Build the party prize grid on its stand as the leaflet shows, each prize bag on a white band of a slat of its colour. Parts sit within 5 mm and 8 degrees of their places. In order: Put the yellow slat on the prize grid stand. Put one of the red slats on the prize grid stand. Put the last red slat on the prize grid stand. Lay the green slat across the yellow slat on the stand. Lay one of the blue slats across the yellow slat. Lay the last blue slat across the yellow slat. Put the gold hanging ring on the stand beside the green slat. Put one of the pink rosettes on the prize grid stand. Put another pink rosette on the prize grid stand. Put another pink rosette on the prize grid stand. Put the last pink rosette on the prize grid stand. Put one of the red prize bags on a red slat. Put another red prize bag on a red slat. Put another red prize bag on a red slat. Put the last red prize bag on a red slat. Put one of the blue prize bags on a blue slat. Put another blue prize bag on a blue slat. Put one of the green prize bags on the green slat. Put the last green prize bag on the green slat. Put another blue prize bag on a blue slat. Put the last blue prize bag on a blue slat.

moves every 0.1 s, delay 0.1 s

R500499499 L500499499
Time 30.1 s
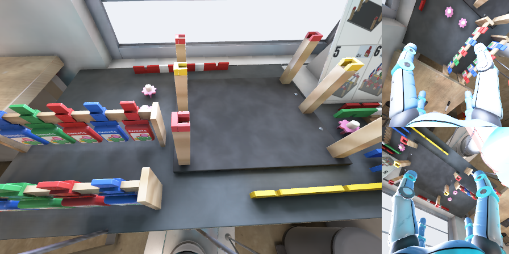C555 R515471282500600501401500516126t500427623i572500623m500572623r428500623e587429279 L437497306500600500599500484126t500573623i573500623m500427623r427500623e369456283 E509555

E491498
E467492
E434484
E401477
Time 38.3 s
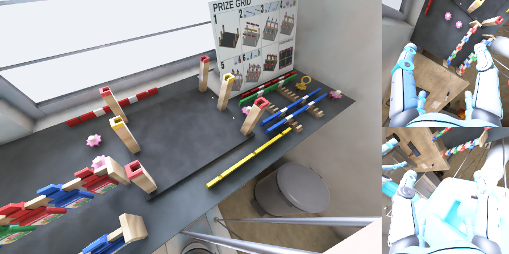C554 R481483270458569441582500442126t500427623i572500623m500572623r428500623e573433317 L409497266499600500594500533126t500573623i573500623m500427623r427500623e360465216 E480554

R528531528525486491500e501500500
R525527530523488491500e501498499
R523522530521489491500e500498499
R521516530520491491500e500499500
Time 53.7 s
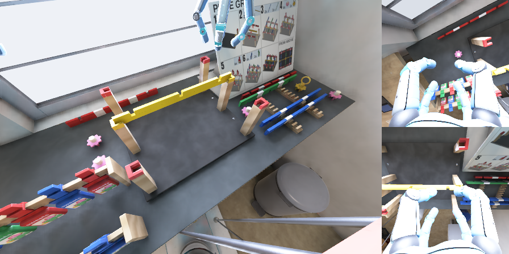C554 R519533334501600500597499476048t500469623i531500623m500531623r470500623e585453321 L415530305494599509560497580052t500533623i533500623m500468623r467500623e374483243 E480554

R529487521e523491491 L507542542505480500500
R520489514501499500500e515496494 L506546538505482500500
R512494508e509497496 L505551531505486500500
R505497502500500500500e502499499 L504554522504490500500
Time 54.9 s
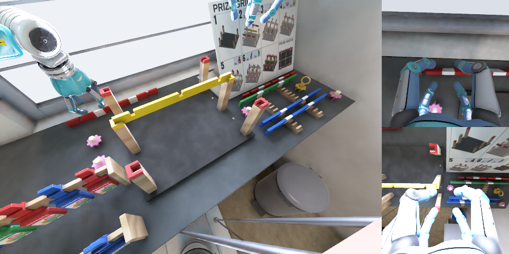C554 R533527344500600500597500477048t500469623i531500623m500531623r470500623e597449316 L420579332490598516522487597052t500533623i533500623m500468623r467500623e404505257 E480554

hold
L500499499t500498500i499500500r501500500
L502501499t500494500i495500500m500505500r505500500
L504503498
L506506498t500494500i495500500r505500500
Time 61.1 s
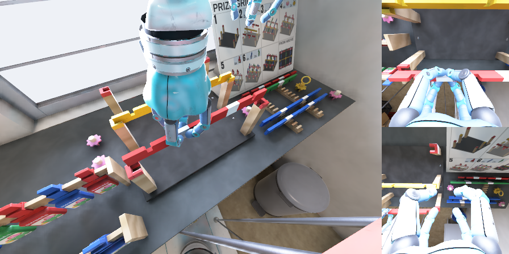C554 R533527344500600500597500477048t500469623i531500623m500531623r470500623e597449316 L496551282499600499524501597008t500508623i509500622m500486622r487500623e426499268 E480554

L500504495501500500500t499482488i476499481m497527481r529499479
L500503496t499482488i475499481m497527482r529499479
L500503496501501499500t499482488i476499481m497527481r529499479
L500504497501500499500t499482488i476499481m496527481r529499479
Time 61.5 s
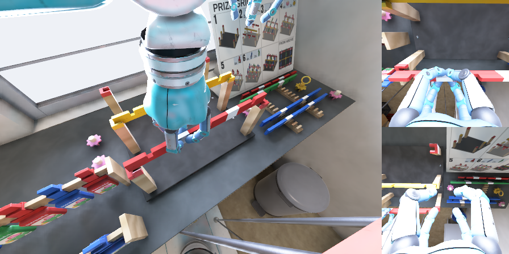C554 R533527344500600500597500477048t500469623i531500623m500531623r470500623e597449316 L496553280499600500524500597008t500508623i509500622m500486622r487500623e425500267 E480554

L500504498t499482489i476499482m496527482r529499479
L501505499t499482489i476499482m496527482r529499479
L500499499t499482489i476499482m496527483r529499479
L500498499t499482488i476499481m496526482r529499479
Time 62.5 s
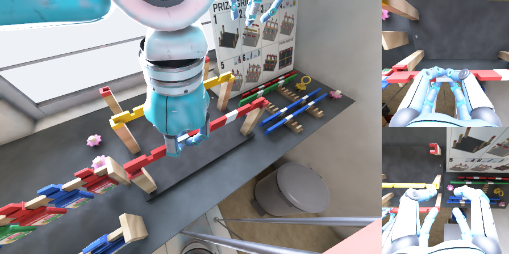C554 R533527344500600500597500477048t500469623i531500623m500531623r470500623e597449316 L496554280500600501524499597008t500508623i509500622m500487622r487500623e424501267 E480554

L501489499501500499500t499482489i476499482m496527482r529499479
L501492501502501498500t499482489i476499482m496527482r529499479
L501496502502501497500t499482488i476499482m496527482r529499479
Lt499482488i476499482m496527482r529499479
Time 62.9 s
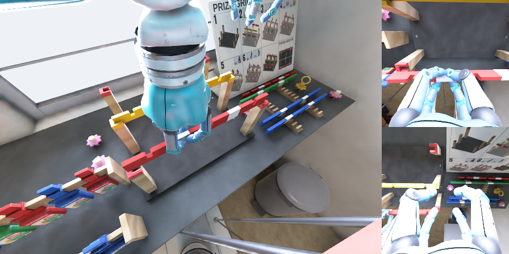C554 R533527344500600500597500477048t500469623i531500623m500531623r470500623e597449316 L496551280502600502524497597008t500508623i509500622m500487622r487500623e424500267 E480554

L501499500t499482488i476499482m496527482r529499479
Lt499482489i476499483m496527482r529499479
Lt499482489i476499483m496527482r529499479
Lt499482489i476499483m496527482r529499479
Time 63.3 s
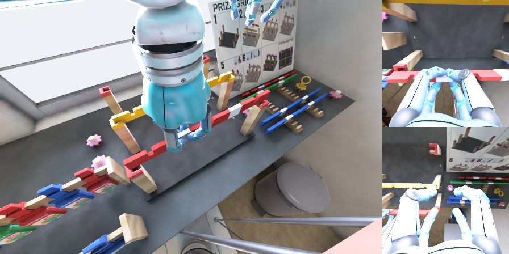C554 R533527344500600500597500477048t500469623i531500623m500531623r470500623e597449316 L497551280503600503525496597008t500508623i509500622m500487622r487500623e423500267 E480554

Lt499482489i476499483m496527482r529499479
Lt499482489i476499483m496527482r529499479
Lt499482489i476499483m496527482r529499479
L500499499500500499500t498482489i476499483m496527482r529499479
L500501499t498482489i476498483m496527482r529499479
L500504499t498482489i476498483m496527482r529499479
L500505500t498482489i476498483m496527482r529499479
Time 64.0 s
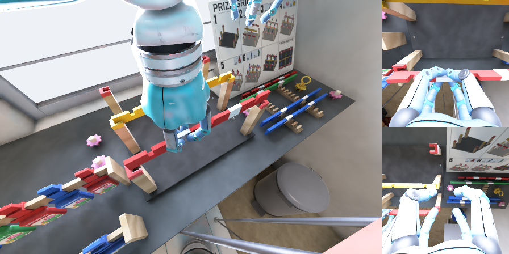C554 R533527344500600500597500477048t500469623i531500623m500531623r470500623e597449316 L497551280504600503525496597008t500508623i509500622m500487622r487500623e423500267 E480554

L501504500t498482489i476498483m496527482r529499479
L501504499t498482489i476498483m496527482r529499479
L500505499t498482489i476498483m496527482r529499479
L500505499t498482489i476498483m496527482r529499479
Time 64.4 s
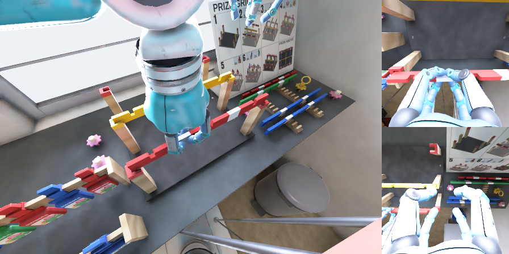C554 R533527344500600500597500477048t500469623i531500623m500531623r470500623e597449316 L497554280504600503525496597008t500508623i509500622m500487622r487500623e423501266 E480554

L500504499t498482489i477498483m496527482r529499479
L500504499t498482489i477498483m496527482r529499479
Lt498482489i477498483m495527482r529499479
L500499499t498482488i477498483m495527482r529499479
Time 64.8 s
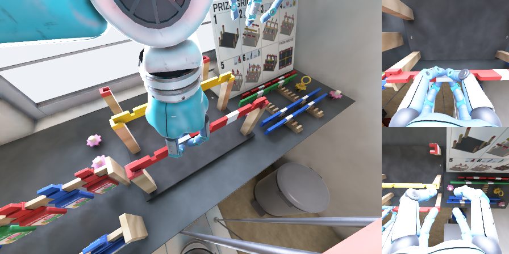C554 R533527344500600500597500477048t500469623i531500623m500531623r470500623e597449316 L497556280504600503525496597008t500508623i509500622m500487622r487500623e423502266 E480554

Lt498482488i477498483m495527481r529498478
Lt498482488i477498483m495527481r529498478
Lt498482488i477498483m495527481r529498478
Lt498483488i477498483m495527481r529498478
Lt498483488i477498483m495527481r529498478
Lt499489494i485499491m498517490r519499489
Lt500498500i497500499m499503499r504500499
Lt500501500i501500500m500499500r499500500
Lt500502500i502500500m500498500r498500500
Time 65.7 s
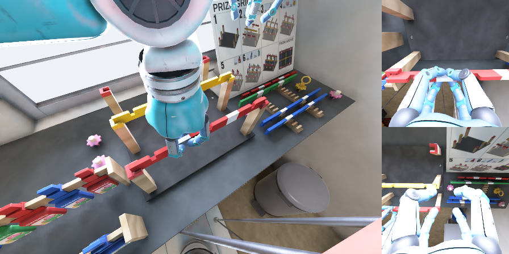C554 R533527344500600500597500477048t500469623i531500623m500531623r470500623e597449316 L497556280504600503525496597010t500509624i510500623m500486623r486500624e423502266 E480554

Lt500503499i503500499m500497499r497500499
Lt500508500i506500500m500494500r494500500
Lt500512499i512500500m500489500r490500499
Lt500510500m500491501r493500500
Lt500504500i506500501m500497501r498500500
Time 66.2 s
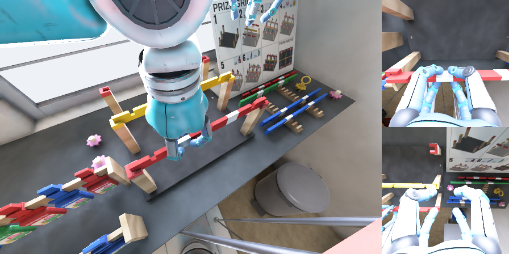C554 R533527344500600500597500477048t500469623i531500623m500531623r470500623e597449316 L497556280504600503525496597025t500518623i516500623m500479623r480500623e423502266 E480554

R501500500500502500500 L501495500t500506500i507500500m500496500r496500500
R503502501499507500500 L501488500t500508500i509500500m500494500r493500500
R505505502499514499500 L500480499i508500500
R508509503499521498500 L500473499
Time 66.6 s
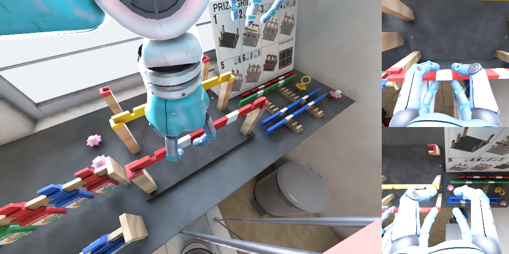C554 R534527345500600499596500472048t500469623i531500623m500531623r470500623e597450316 L497554280504600503525496597040t500527623i526500623m500473623r474500623e423501266 E480554

R510513504498528498500 L501472500t500502500
R512517506497535497500 L501476500
R514519507497540496500 L500483499
R515521507498543495500 L500490499
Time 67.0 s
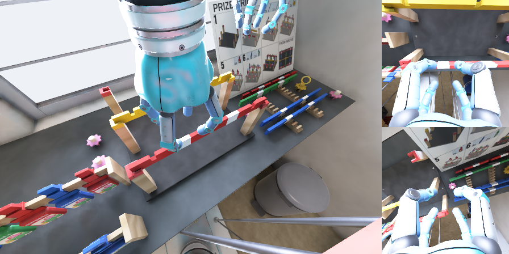C554 R538533347502600496577496436048t500469623i531500623m500531623r470500623e597452317 L497544280504600503525496597048t500531623i531500623m500469623r470500623e423496269 E480554

R515521508498544494500
R516521508498545494500e495509503
R516521508499545493500
R515521508500545493500
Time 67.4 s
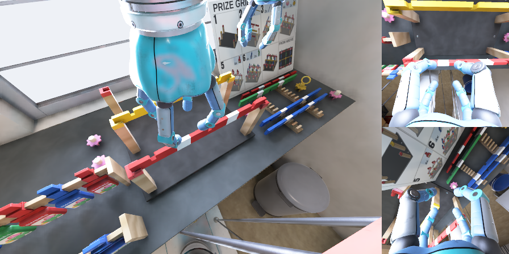C554 R545543350505599490521489403048t500469623i531500623m500531623r470500623e596457318 L497541280504600503525496597048t500531623i531500623m500469623r469500623e423495269 E480554

R516522508500545492500
R517522508499544491500
R516521508500544491500
R515521508501544490500
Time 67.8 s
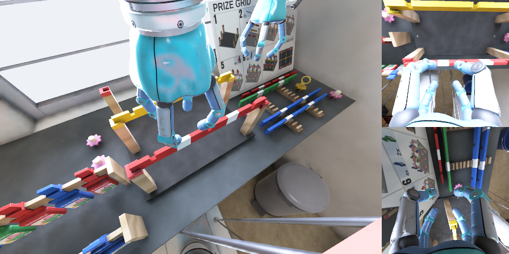C554 R552553354509599485455490411048t500469623i531500623m500531623r470500623e593462319 L497541280504600503525496597048t500531623i531500623m500469623r469500623e423495269 E480554

R516521507501544490500 L500499499
R516521508501544489500
R516521508501543489500
R514520507502541489500
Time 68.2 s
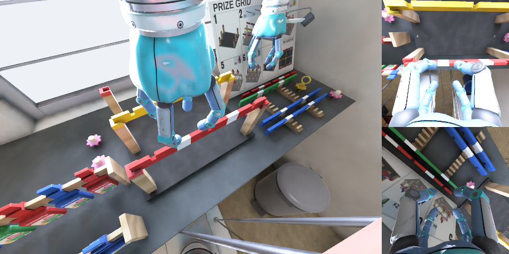C554 R559563357512597480409502458048t500469623i531500623m500531623r470500623e590469320 L497541280504600503525496597048t500531623i531500623m500469623r469500623e423495269 E480554

R513520506502537489500
R511521505502531490500
R509521504501522493500
R505518502501511497500
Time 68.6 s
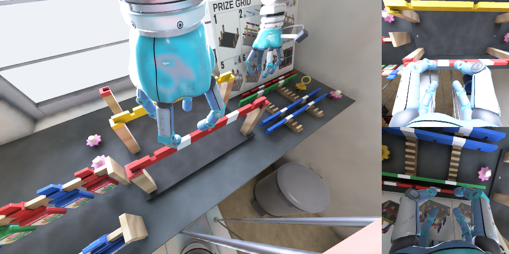C554 R565572360514596476402518512048t500469623i531500623m500531623r470500623e584478320 L497541280504600503525496597048t500531623i531500623m500469623r469500623e423495269 E480554

R501513500
R500507500
R501502499500500500500
R500499499
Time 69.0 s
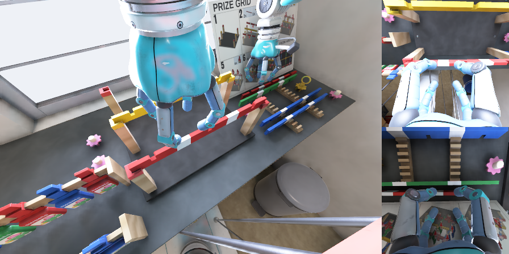C554 R566579361514596475405520522048t500469623i531500623m500531623r470500623e581485320 L497541280504600503525496597048t500531623i531500623m500469623r469500623e423495269 E480554

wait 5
R500498500
hold
hold
hold
R501499499t500507500i494500500m500494500r506500500
R503500499t500512500i488500500m500488500r511500500
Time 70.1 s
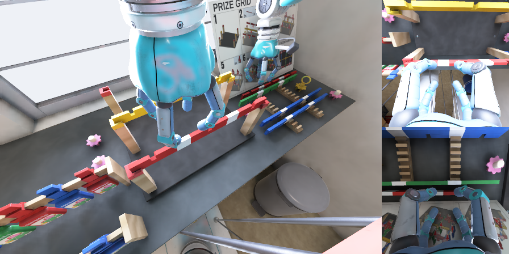C554 R566579361514596475405520522048t500469623i531500623m500531623r470500623e581485320 L497541280504600503525496597048t500531623i531500623m500469623r469500623e423495269 E480554

R504502499501500500500t500511500m500488500r511500500
R504503499t500504498i494500498m500494498r506500498
R504503498t500503500i497500500m500497500r503500500
R504503499t500505498i493500497m500493497r507500497
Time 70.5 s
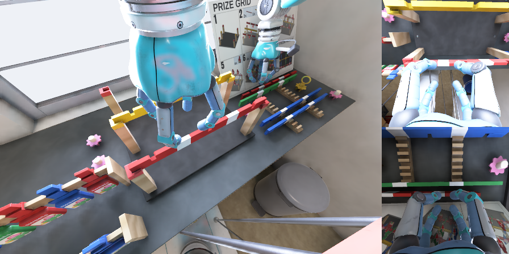C554 R567580361514596475405520522026t500481623i520500623m500520623r480500623e581485319 L497541280504600503525496597048t500531623i531500623m500469623r469500623e423495269 E480554

R504503499t500513495i483500492m500483492r516500493
R503504499501500500500t500501499i497500499m500497499r502500499
R502504498t500505498i492500497m500492497r508500497
R501504498t500493504i508500505m500509505r492500505
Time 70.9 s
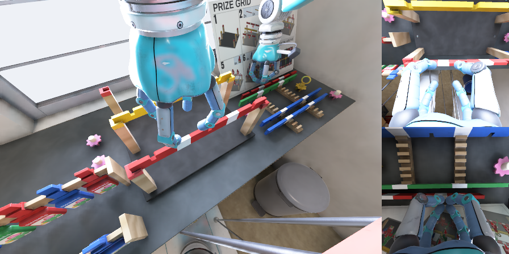C554 R569582361514596476405520523007t500489620i509500618m500509618r490500618e582487319 L497541280504600503525496597048t500531623i531500623m500469623r469500623e423495269 E480554

R501504499t500495503
R501504500i508500504m500508504
R501504500
R501505499
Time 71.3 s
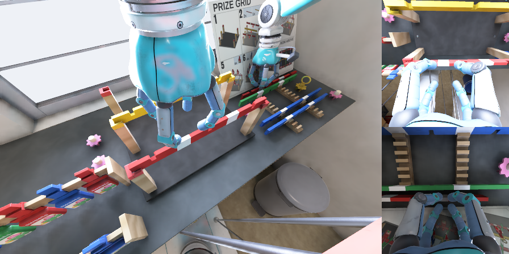C554 R569584361514596476405520522021t500483623i516500623m500517623r483500623e581489318 L497541280504600503525496597048t500531623i531500623m500469623r469500623e423495269 E480554

R500505499
R500504499
R500503499
R500502499
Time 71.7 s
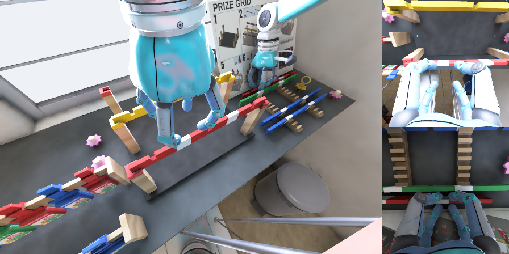C554 R569587360514596476405520522022t500482623i518500623m500518623r482500623e579491318 L497541280504600503525496597048t500531623i531500623m500469623r469500623e423495269 E480554

R500502500
R500501500
hold
hold
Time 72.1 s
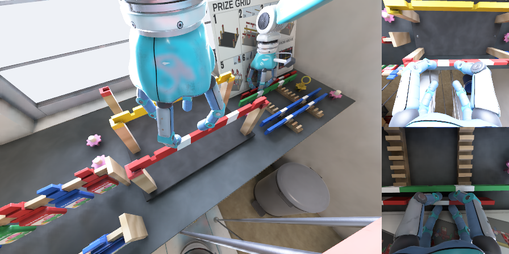C554 R569588361514596476405520522022t500482623i518500623m500518623r482500623e578493317 L497541280504600503525496597048t500531623i531500623m500469623r469500623e423495269 E480554

R501499499
Rt500501500i499500500m500499500r501500500
Rt500505500i495500500m500495500r505500500
hold
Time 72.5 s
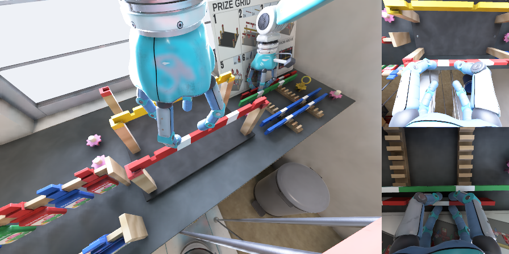C554 R569589361514596476405520522021t500483623i517500623m500517623r482500623e578493317 L497541280504600503525496597048t500531623i531500623m500469623r469500623e423495269 E480554

Rt500505500i495500500m500494500r506500500
Rt500500499i494500500m500499500r506500500
Rt500502499i497500499m500497499r503500499
Rt500510495i487500492m500485492r514500492
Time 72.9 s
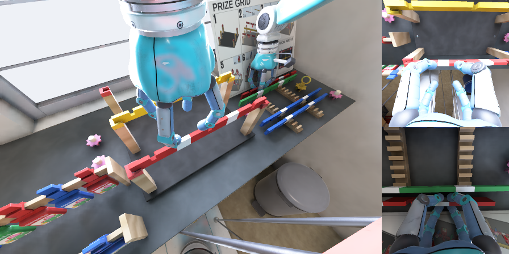C554 R569588361514596476405520523015t500486623i513500624m500514624r487500625e578493317 L497541280504600503525496597048t500531623i531500623m500469623r469500623e423495269 E480554

Rt500517490i478500484m500476484r523500484
Rt500519488i474500481m500472480r527500480
hold
hold
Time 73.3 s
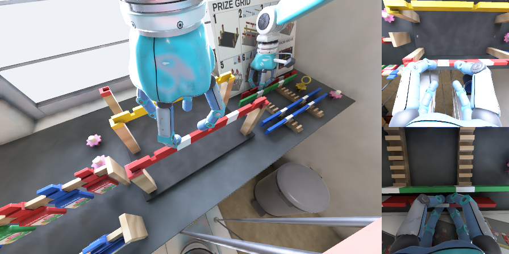C554 R569589361514596476405520522009t500490622i511500622m500512623r489500623e578493317 L497541280504600503525496597048t500531623i531500623m500469623r469500623e423495269 E480554

R500489499
R500479499
R500466499
R500456499
